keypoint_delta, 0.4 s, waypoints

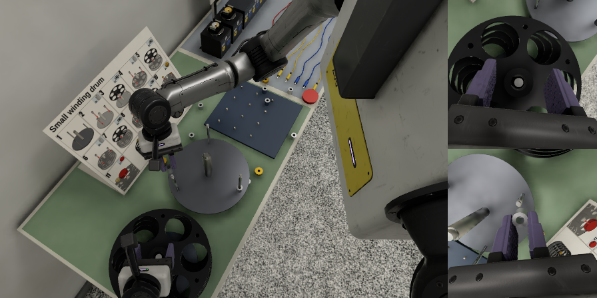R -152 705 329, 9 94 -33, -96 -1 -28, 17. L -163 706 102, -2 71 71, 100 1 3, 64. Base. Camera 880, -1 89 46, 100 1 0

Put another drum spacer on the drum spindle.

R505512488485499495517500505 L500500500 B500500500
